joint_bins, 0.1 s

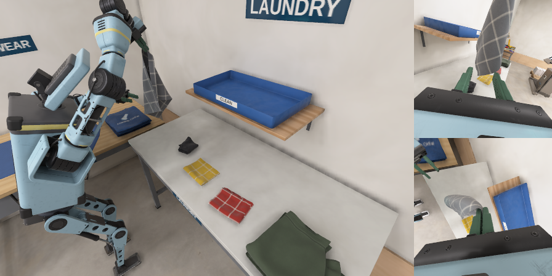R joints 155 10 -70 47 -87 107 -44, 536 -91 654, 51 19 -84, 86 -9 51, 2. L joints 72 61 -44 129 93 -23 -11, 473 114 348, 45 -89 -6, -89 -45 -1, 45. Torso joints 447. Base. Camera 138 -1071 860, 48 65 -59, 78 -62 -6

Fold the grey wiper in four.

125 128 127 128 128 127 128 6 122 125 133 126 127 125 126 105 130 128 128 128
